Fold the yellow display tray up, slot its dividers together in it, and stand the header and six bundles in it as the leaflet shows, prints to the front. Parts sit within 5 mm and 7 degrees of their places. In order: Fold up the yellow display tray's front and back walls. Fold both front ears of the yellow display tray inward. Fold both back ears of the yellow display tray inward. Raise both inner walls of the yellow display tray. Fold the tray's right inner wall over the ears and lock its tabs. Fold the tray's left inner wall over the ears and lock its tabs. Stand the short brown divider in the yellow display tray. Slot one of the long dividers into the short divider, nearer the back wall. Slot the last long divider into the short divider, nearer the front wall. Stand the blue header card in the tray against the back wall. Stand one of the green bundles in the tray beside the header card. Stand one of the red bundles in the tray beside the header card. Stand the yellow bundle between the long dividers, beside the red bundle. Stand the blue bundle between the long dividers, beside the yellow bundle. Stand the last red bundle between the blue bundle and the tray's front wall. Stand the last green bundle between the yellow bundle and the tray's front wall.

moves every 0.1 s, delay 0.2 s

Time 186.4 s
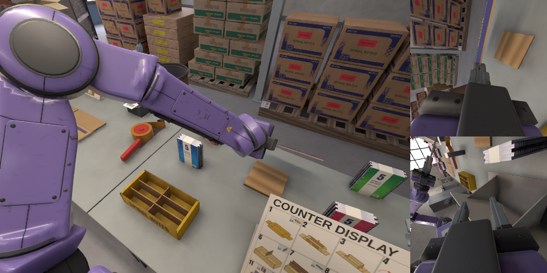C542 R613615294422550537545587479046e630577195 L552605358554565554469574441002e454523308 E526543

R499485514498510516500 L557447504486516481500e487553550
R499479521498514523500 L545443515488517482500e486566552
R500477523498515527500 L533442524491518483500e493570545
R500475523497515529500 L515450528494522486500e495569536
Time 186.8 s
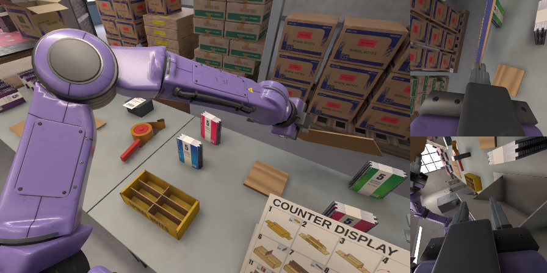C542 R613612297420542542534591475046e630577195 L574589357573561531471569434002e456531315 E526543

R501474523497514530500 L497462527497527490500e500564527
R501474523497512531500 L479480521501533494500
R501474523498511532500 L468494513505537497500
R501474522498509532500 L463504507507538498500
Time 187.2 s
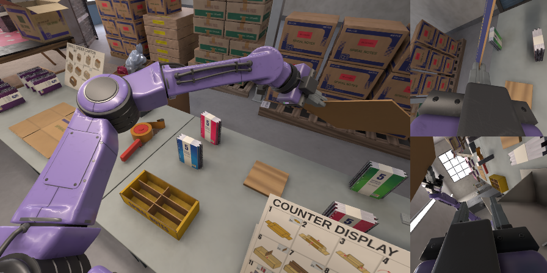C542 R613603304418517555499595468046e630578197 L579572365586551507464569438002e454552328 E526543

R502475522498508532500 L464507503508536498500
R503475520498506532500 L473507501506526499500
R503478518499505530500
R502484513500503521500
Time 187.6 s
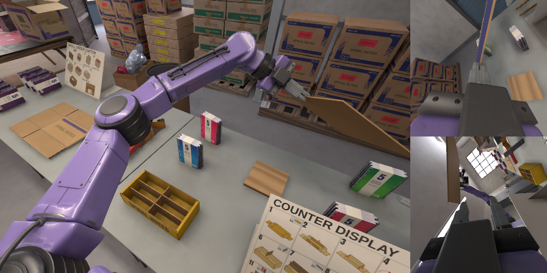C543 R614595312423490563462586467046e630579200 L568572367584549475445575462002e457564331 E526543

R501492507500502511500
hold
hold
R500500499
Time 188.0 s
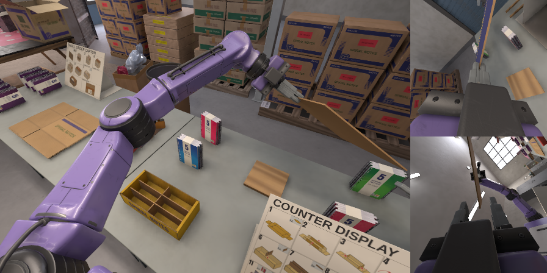C543 R614590316429473566442575468046e630581203 L565573367581550470442575468002e458566331 E526543

hold
hold
hold
R500499499
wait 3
R493498505
R488496511
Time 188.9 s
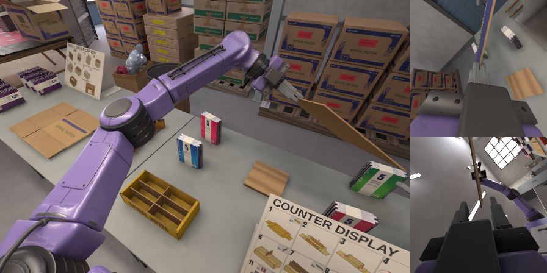C543 R615590316430473566442575468046e630581202 L565573367581550470442575468002e458566331 E526543

R482495515
R482495517
R481494517
R483494516500499500500
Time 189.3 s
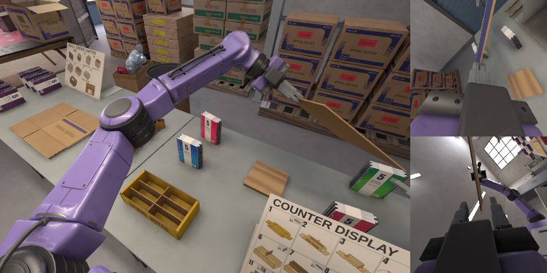C542 R612589318430473566442575468046e630581204 L565573367581550470442575468002e458566331 E526543

R488496511
R493498506
hold
hold
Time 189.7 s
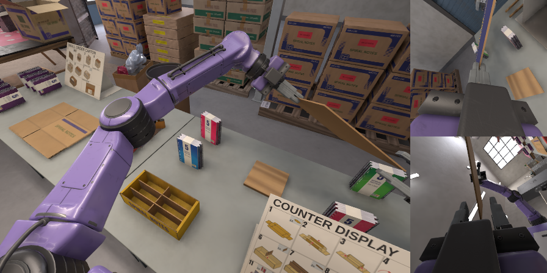C543 R606587324429473565442575468046e631580208 L565573367581550470442575468002e458566331 E526543

hold
R500500500500500500492
hold
R500500500500500500492
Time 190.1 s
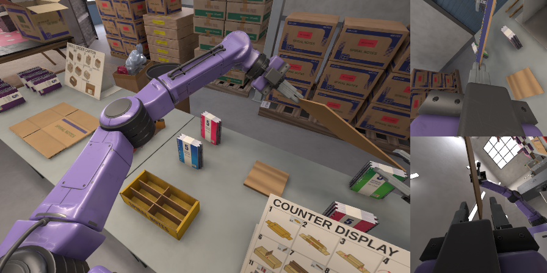C543 R605587324429473565442575468044e631580209 L565573367581550470442575468002e458566331 E526543

hold
R500499499500500500492
hold
R500499500500500500492
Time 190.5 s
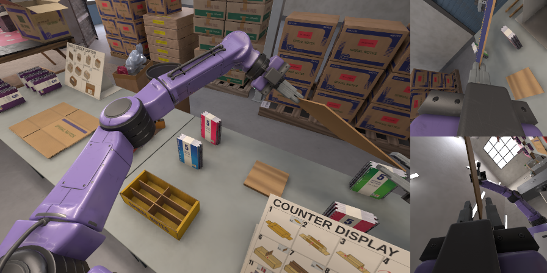C543 R605587324429473565442575468022e631580209 L565573367581550470442575468002e458566331 E526543

R500500500
R500500500500500500494
hold
R499500500500500500497
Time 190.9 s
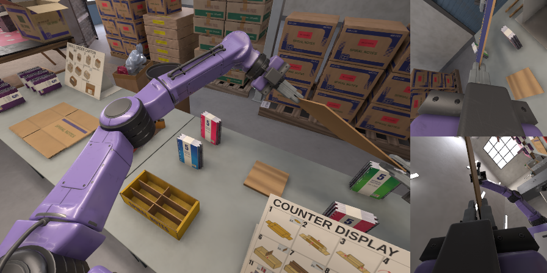C543 R605587324429473565442575468006e631580208 L565573367581550470442575468002e458566331 E526543

hold
R499500500
hold
R500500500500500500497
hold
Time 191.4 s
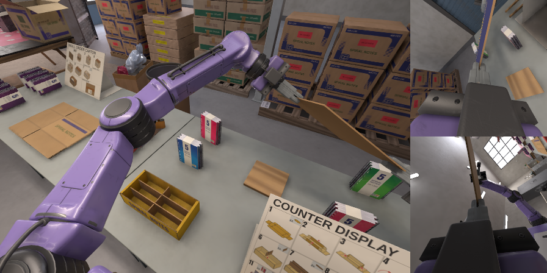C543 R605587324429473565442575468002e631580208 L565573367581550470442575468002e458566331 E526543

hold
L500500499500500499540
L500500499500500499540
L500500500500500500540
L500500500499500500540
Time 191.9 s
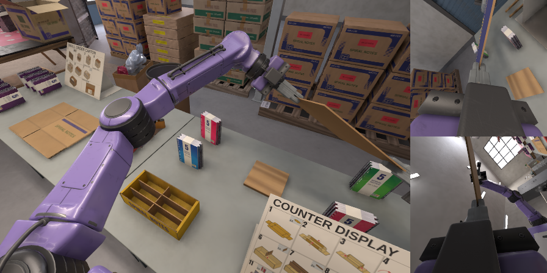C543 R605587324429473565442575468002e631580208 L565573367581550470442575468002e458566331 E526543

L500500500499500500540
L500500499500500500540
L500500500500500500540
L500500500500500500518
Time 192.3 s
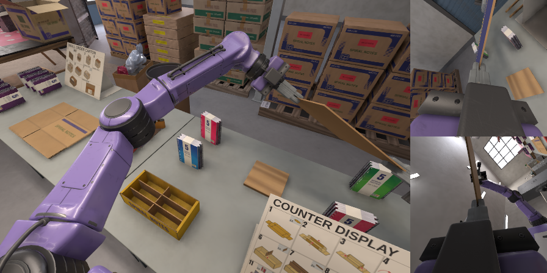C543 R605587324429473565442575468002e631580208 L565573367581550470442575468013e458566331 E526543

hold
hold
L493495502
L481488507
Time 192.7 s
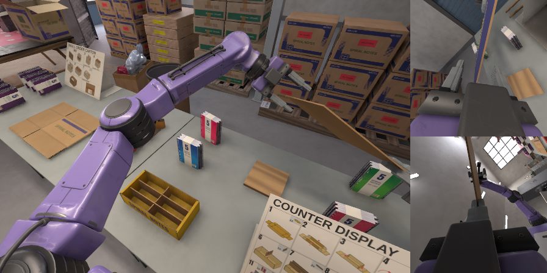C543 R605587324429473565442575468002e631580208 L565573367581550470442575468060e459566331 E526543

R489500501502501494500 L468483511
R471502504506502483500 L458483513
R451504507510503472500 L449490512
R438506510512502463500 L441501511e454508502
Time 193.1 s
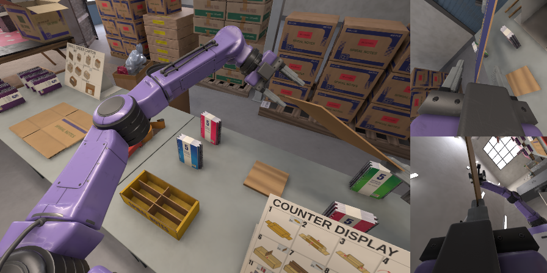C543 R605587324429474565443576468002e630580208 L560571369581550470442575468060e455565331 E526543

R431506510514500458500 L434510510e447514500
R428506510515498456500 L431516509
R427506510516496456500e498482521 L430518509
R428506510516493457500e496477528 L430518508
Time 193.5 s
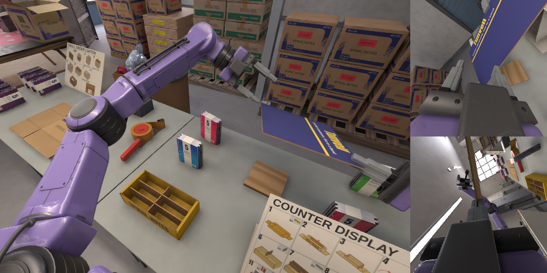C543 R584589328424496564480596482002e631577209 L540570373582550470442575468060e441566332 E526543

R429506510516490457500 L430519507
R429506509516487458500 L430519508
R429506509516485459500 L430519508
R430506509516483459500 L430519508
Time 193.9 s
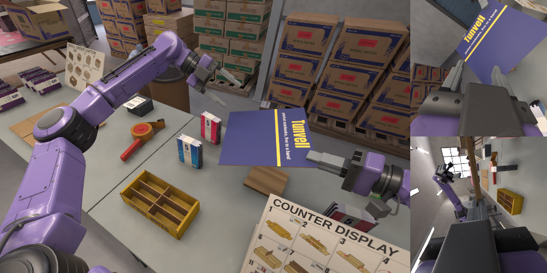C543 R560591331423523560529596501002e629570217 L517576376582550470443575468060e424570329 E526543

R430506509515480460500 L430518508
R431506508514478461500 L430519508
R431506508513476463500 L430519508
R431506508512474464500 L429519508
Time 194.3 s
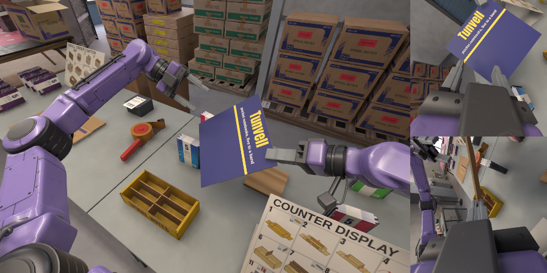C543 R537593334428548550565571527002e621553234 L494582378582550470442575468060e411573323 E526543

R432505508511471466500e435471547 L430518508e483507488
R432505508510469467500e433483546 L430518508e487507491
R432504507509467469500 L430519508
R432505507507466471500 L430519508
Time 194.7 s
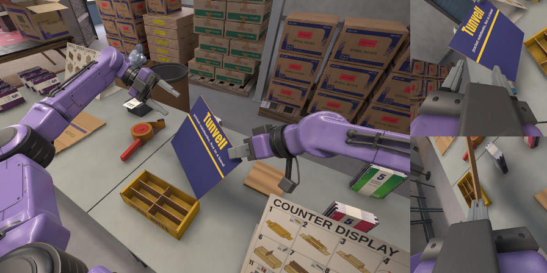C543 R514596337439570537574535557002e601537250 L471587381582550470443575468060e403575318 E526543

R434504507506466474500 L433518508
R438503506504467477500 L437517507
R452502504503473483500 L452513505
R472501502502484490500 L471508503
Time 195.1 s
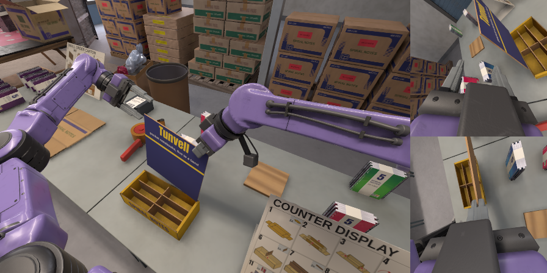C543 R492597339453586522553507585002e577537264 L448594383582550470443575468060e401576316 E526543

R489500500501493496500
hold
hold
hold
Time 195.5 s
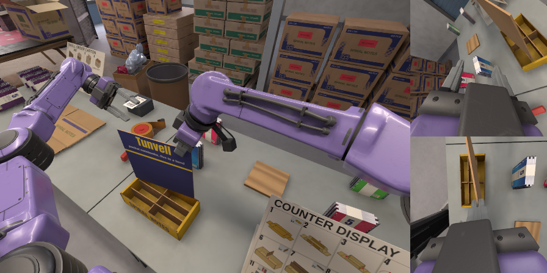C543 R482598340461591515536500593002e561541270 L438596384581549470442575468060e403576317 E526543

hold
hold
R500500501
R501500501
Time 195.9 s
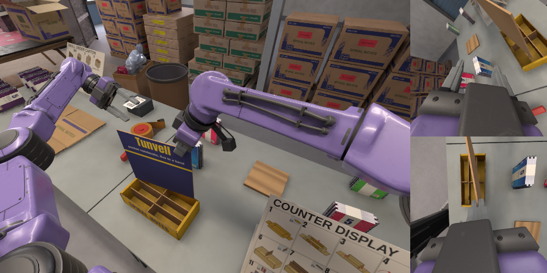C543 R482598340461591515536500593002e561541270 L438596384581550470442575468060e403576318 E526543

R501500501
hold
hold
hold
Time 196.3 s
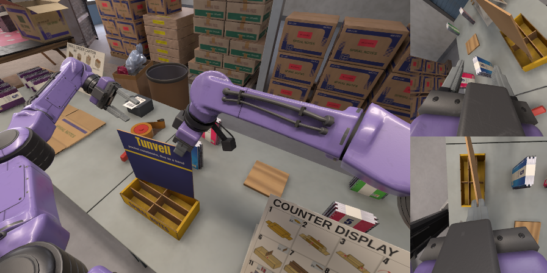C543 R482598340461591515536500593002e560541270 L438596384581550470442575468060e403576318 E526543

hold
R501505500
R501510500
R501515500
R501515500500501500500
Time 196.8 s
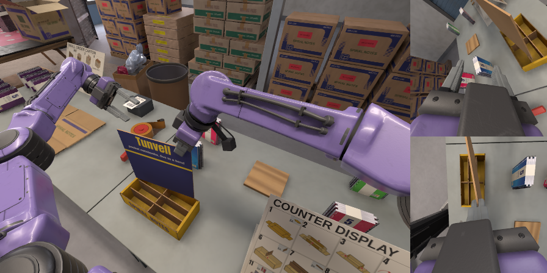C543 R482598340461591515536500593002e560542270 L438596384581550470442575468060e403576318 E526543

R503511502500507500500
R505505504500512500500
R506501506500514500500
R505500506499513501500
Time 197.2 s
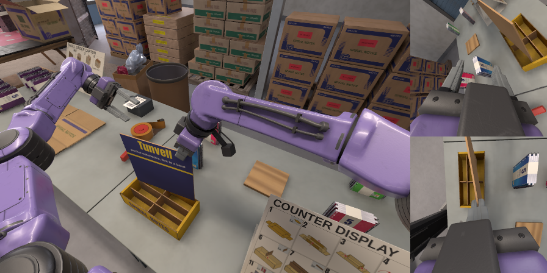C543 R482603340461591516538500593002e561543271 L438596384581550470442575468060e403576318 E526543

R504501505
R504502505
R503503504
R502506502
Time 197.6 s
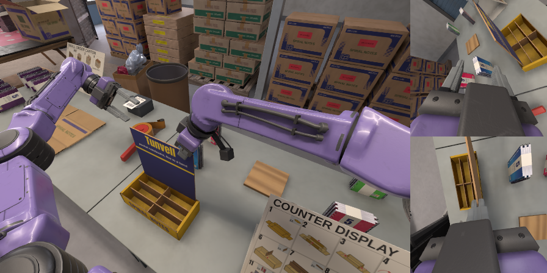C543 R484604342463591520551501586002e560540270 L438596384581550470442575468060e403576318 E526543

R500508500
R500512499
R500516499e502507504
R500521499
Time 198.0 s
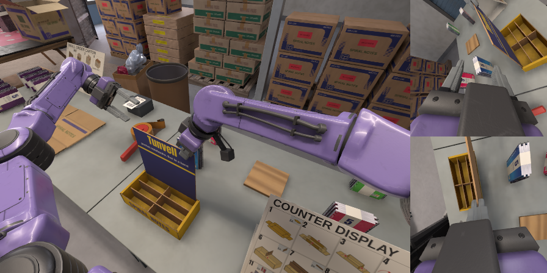C543 R485605343463591521551502586002e560541270 L438596384581550470442575468060e403576318 E526543

R500523499
R500522499
R499519498
R499516498501500499500
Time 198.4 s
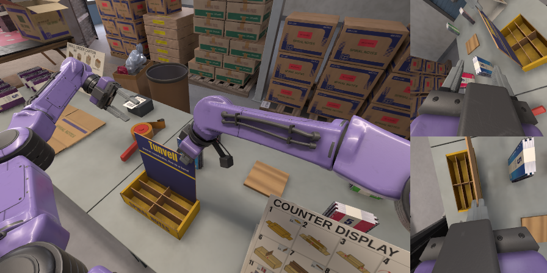C543 R484611343463591521551501586002e560544271 L438596384581550470442575468060e403576318 E526543

R499514498
R500512498
R500508499
hold
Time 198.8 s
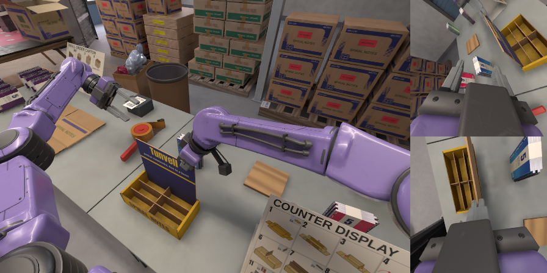C543 R484617343464591521552501586002e560545272 L438596384581550470442575468060e403576318 E526543

hold
hold
hold
hold
R501501499
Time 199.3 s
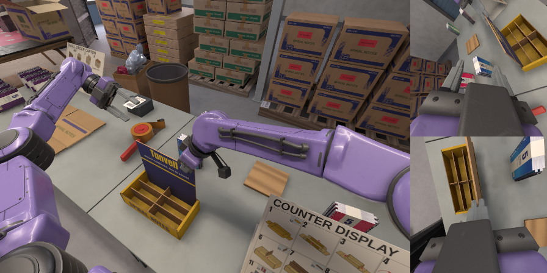C543 R484619342464591521551500586002e560546272 L438596384581550470442575468060e403576318 E526543

hold
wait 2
R501501499500500500520
hold
hold
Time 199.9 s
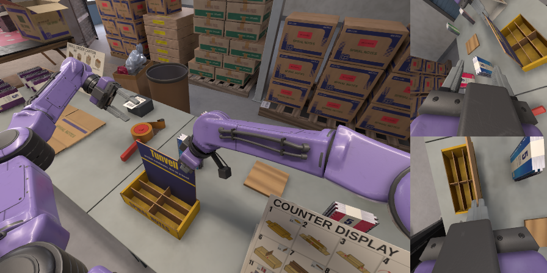C543 R484619342464591522552500586002e560545272 L438596384581550470442575468060e403576318 E526543

R500499500
hold
hold
R501498499
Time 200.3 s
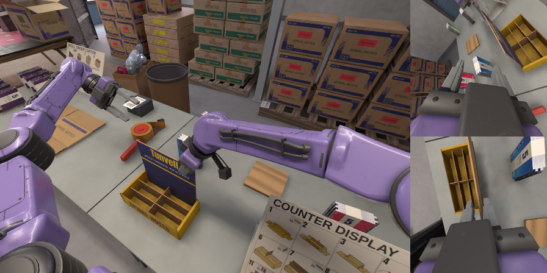C543 R484620342464591522551500586022e560545272 L438596384581550470442575468060e403576318 E526543

R505488497
R511476493
R519468489
R528466485
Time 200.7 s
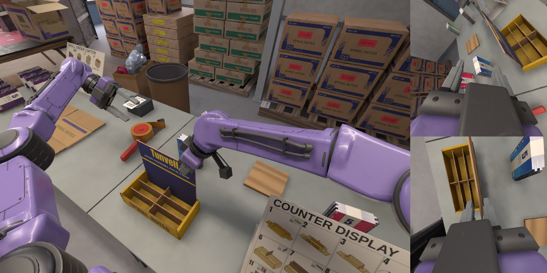C543 R485618342464591522552500586022e561545272 L438596384581550470442575468060e403576318 E526543

R540469480e539478479
R550473476e548479473
R557476472e553481468
R560476471e553483464
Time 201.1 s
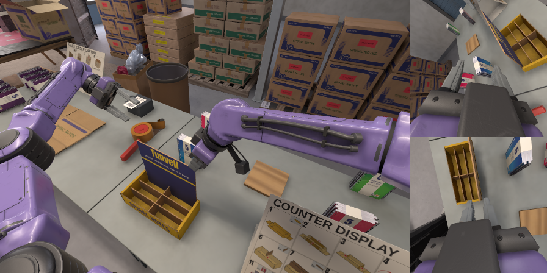C543 R495607337464591522552500586022e569537267 L438596384581550470442575468060e403576318 E526543

R561476470e551487461
R561476470e549491459
R561477470e547495456
R562477470e545499455
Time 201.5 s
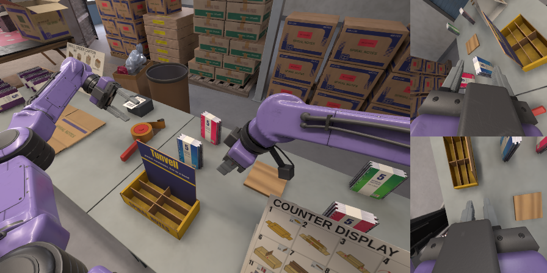C543 R514599328463590522552500586022e586531255 L438596384581550470442575468060e403576318 E526543

R562478470e542502453
R562478470e539506453
R561477470e535508452
R561477470e531511452
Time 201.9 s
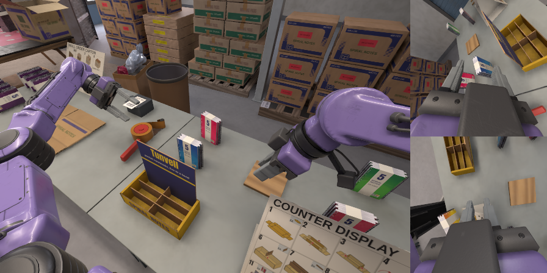C543 R535591318463590523552500586022e602530240 L438596384581550470442575468060e403576318 E526543

R561477470e528514453
R561477471e524516454
R561477471e521517456
R562478471499500499500e518518459
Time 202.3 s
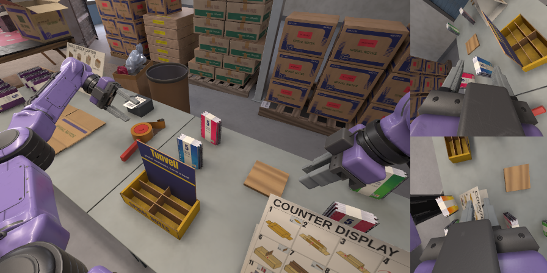C543 R552585310463590522552500586022e613533224 L438596384581550470442575468060e403576318 E526543

R562477470e515519462
R561478471
R557479472
R550482476
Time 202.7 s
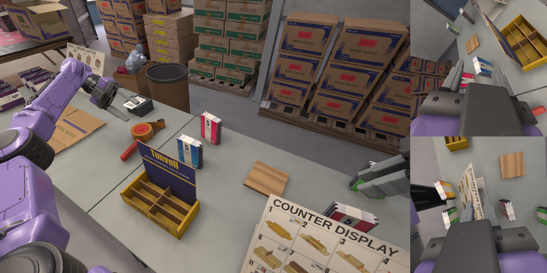C543 R575576299464590522552500585022e620540210 L438596384581550470442575468060e403576318 E526543

R535487483
hold
R507498497
hold
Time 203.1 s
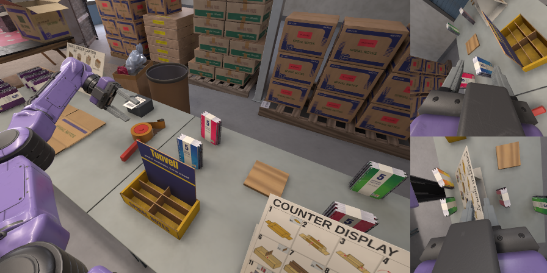C542 R590570292464590522552500586022e622545201 L438596384581550470442575468060e402576318 E526543

hold
hold
B500500498
B500500492
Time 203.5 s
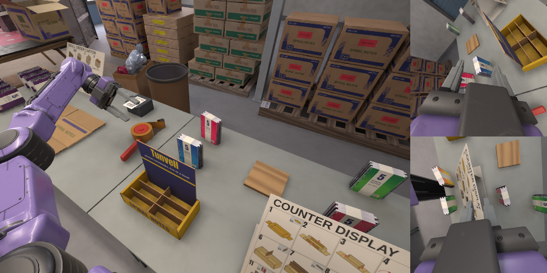C543 R591570291464591522552500586022e623545200 L438596384581550470442575468060e403576318 E526543

B500500484
B500500474
L502500500 B500500466
B500500458
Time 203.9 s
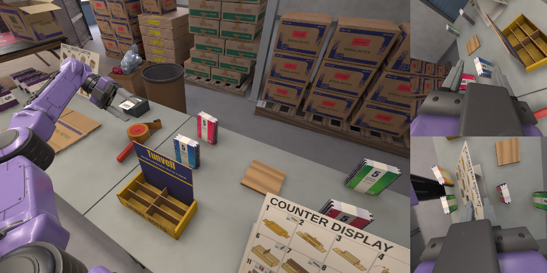C543 R591570291464591522552500586022e623545201 L438596384581550470442575468060e402576317 E526543

R501500499 L502500500 B500500451
R501500499 L502500500 B500500444
L502500500500501500500 B500500437
R501500499 B500500432
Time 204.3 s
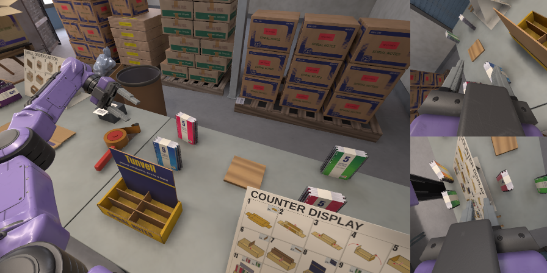C543 R591570291464591522552500586022e623545200 L438596384581550470442575468060e403576318 E526543

B500500427
R501500499 B500500423
B500500419
B500500416
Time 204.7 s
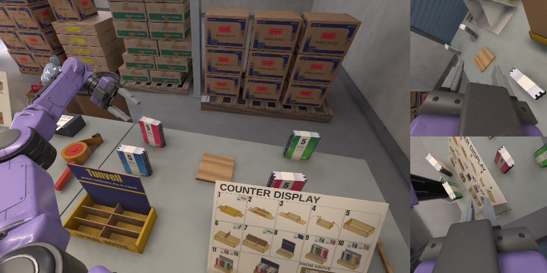C543 R591570291464591522552500586022e623545204 L438596384581550469442575468060e400576316 E526543

B500500414
R500500499 L501499500 B500500414
B500500414
B500500415
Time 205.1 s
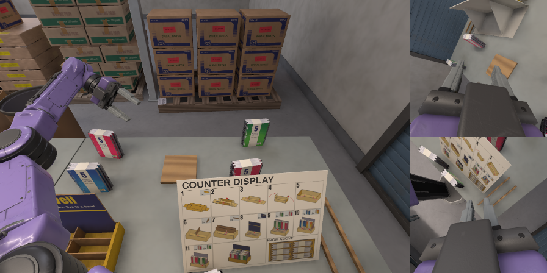C543 R591570291464591522552500586022e623545204 L438596384581550469442575468060e400576315 E526543

B500500417
B500500420
B500500424
L499500499 B500500428
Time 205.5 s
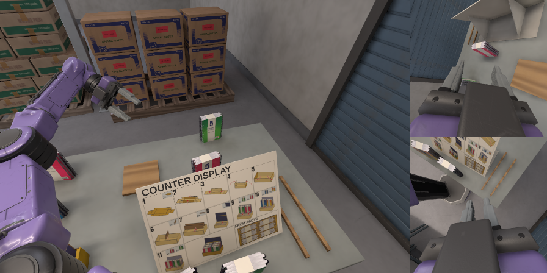C543 R591570291464591522552500586022e623545203 L439596385581550469442575468060e401576316 E526543

B500500433
B500500439
L499500500 B500500446
B500500454
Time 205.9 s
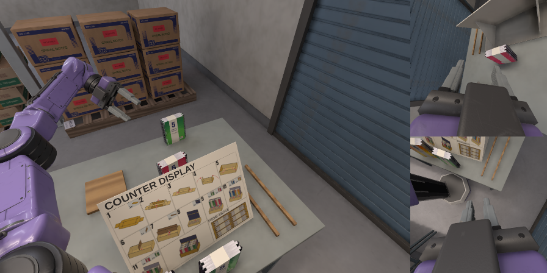C543 R591570291464591522552500586022e623545203 L439596384581550469442575468060e401576316 E526543

R499500501 L498500500 B500500461
B500500469
B500500478
B500500487
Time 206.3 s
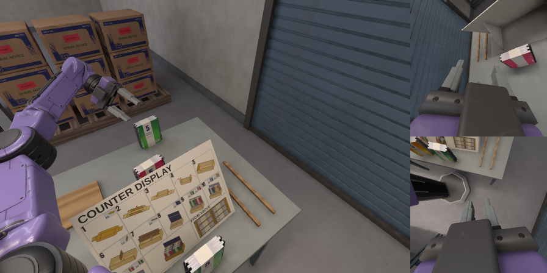C543 R591570291464591522552500586022e623545201 L438596385581550469442575468060e402576317 E526543

R499499501 L498500499
hold
hold
hold
